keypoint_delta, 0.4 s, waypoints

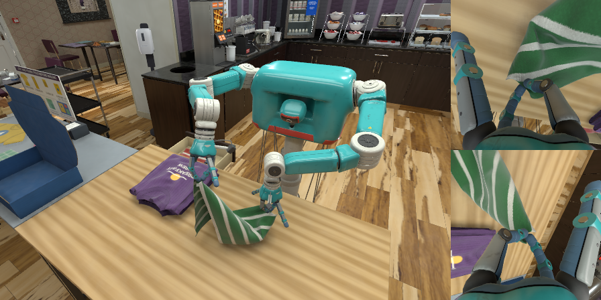R -87 486 580, -11 92 -38, -84 -29 -45, 0, tips 0 -4 121, 96 0 108, 0 9 122, -95 0 110. L 149 696 633, -1 100 -2, -86 -2 -51, 0, tips 0 4 122, 95 0 109, 0 -9 122, -96 0 108. Base. Camera 1590, -1 55 84, 100 2 0

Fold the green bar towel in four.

R506497514502502507501504509t500505498i500500501m500490495r498500499 L532455485497499496499500492t500495497i502500498m500509495r500500500 B500500500
